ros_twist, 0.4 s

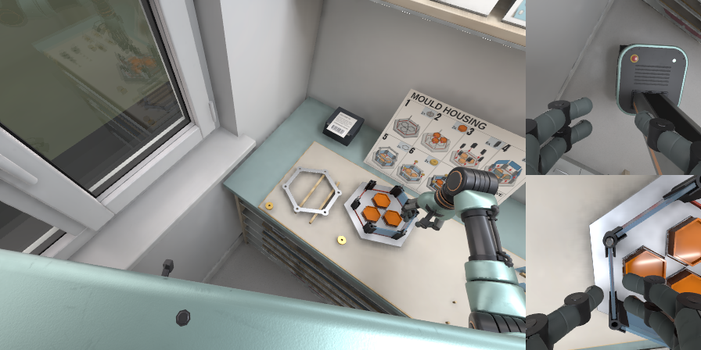R 462 -405 100, 1 2 -100, 57 82 2, 17, tips 0 -18 145, 12 16 147, -12 17 147. L 131 240 107, 0 0 -100, 0 -100 0, 38, tips 0 28 146, 12 -27 147, -12 -27 147. Base. Camera 119 9 826, 51 8 -86, 15 -99 0

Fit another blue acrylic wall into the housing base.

right_twist: {linear: {x: -0.001, y: 0.000, z: 0.068}, angular: {x: -0.03, y: 0.02, z: 0.00}}
right_gripper: {position: 0.017}
right_thumb: {thumb_x: 0.000, thumb_y: 0.000, thumb_z: 0.000}
right_index: {index_x: 0.000, index_y: 0.000, index_z: 0.000}
right_middle: {middle_x: 0.000, middle_y: 0.000, middle_z: 0.000}
left_twist: {linear: {x: 0.000, y: 0.000, z: 0.000}, angular: {x: 0.00, y: 0.00, z: 0.00}}
left_gripper: {position: 0.038}
left_thumb: {thumb_x: 0.000, thumb_y: 0.000, thumb_z: 0.000}
left_index: {index_x: 0.000, index_y: 0.000, index_z: 0.000}
left_middle: {middle_x: 0.000, middle_y: 0.000, middle_z: 0.000}
cmd_vel: {linear: {x: 0.000, y: 0.000}, angular: {z: 0.000}}
